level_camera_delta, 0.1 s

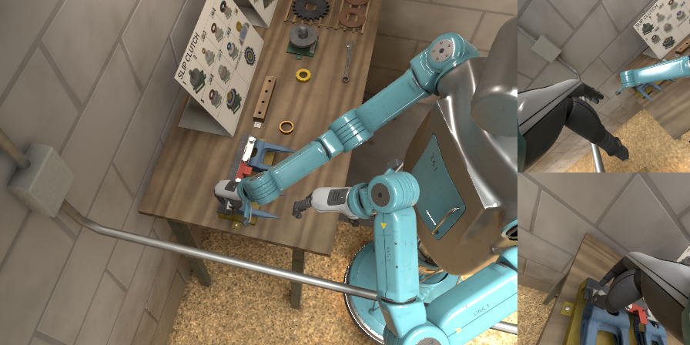R -150 1323 621, -6 100 1, -84 -5 54, 13, tips 15 28 125, 15 68 127, 6 44 74. L 98 993 434, 0 100 0, 97 0 -26, 96, tips 15 12 123, 21 -106 124, 4 -107 125. Base. Camera 2256, -4 88 48, 100 5 0

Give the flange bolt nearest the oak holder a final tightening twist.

R500500500500500500497t500501500i501497498m500500500 Lt500500500i500499500m500500500 B500500500
